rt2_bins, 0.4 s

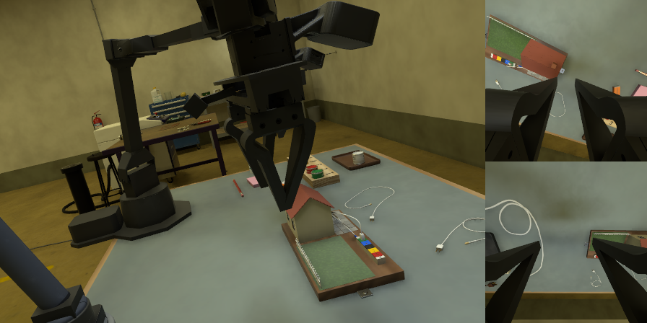R 264 -111 1007, 2 1 -100, 2 100 1, 66. L 364 206 996, -7 0 -100, -29 96 2, 22. Camera 196 -403 1109, 14 96 -24, 96 -20 -22

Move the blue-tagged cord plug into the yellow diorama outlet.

0 128 128 128 128 128 128 0 144 95 109 127 132 188 169
